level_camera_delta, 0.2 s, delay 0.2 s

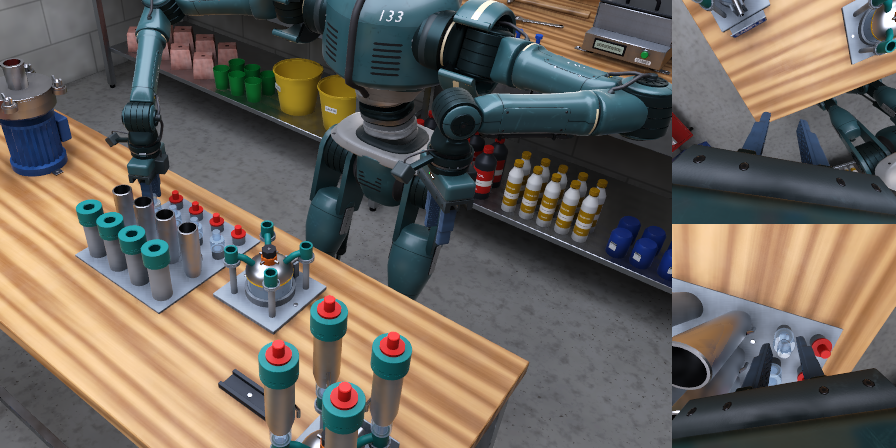R -393 884 1228, -1 100 0, 13 0 99, 34. L 190 643 831, 0 100 0, -27 0 96, 38. Base. Camera 949, 2 61 79, 100 -4 0

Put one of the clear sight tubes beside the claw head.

R500500500500500500466 L500500500
